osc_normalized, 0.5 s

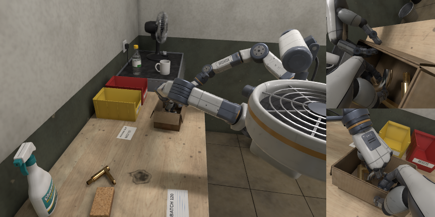R 511 85 994, -24 30 -92, 72 69 4, 7, tips 15 37 123, 20 59 125, 5 59 125, -13 58 122, -27 58 109. L 541 169 957, 25 5 -97, -26 97 -2, 7, tips 14 -32 123, 16 -62 124, 7 -46 62, -11 -43 55, -22 -42 51. Camera -211 789 1587, 67 -52 -53, -60 -80 2

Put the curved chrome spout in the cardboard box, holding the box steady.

[0.000, 0.000, 0.000, 0.000, 0.000, 0.000, 1.00, 0.000, 0.000, 0.000, 0.000, 0.000, 0.000, 0.000, 0.000, 0.000, 0.000, 0.000, 0.000, 0.000, 0.000, 0.000, -0.002, 0.001, -0.073, 0.001, -0.035, 0.011, 1.00, 0.000, 0.000, 0.000, 0.000, 0.000, 0.000, 0.000, 0.000, 0.000, 0.000, 0.000, 0.000, 0.000, 0.000, 0.000]
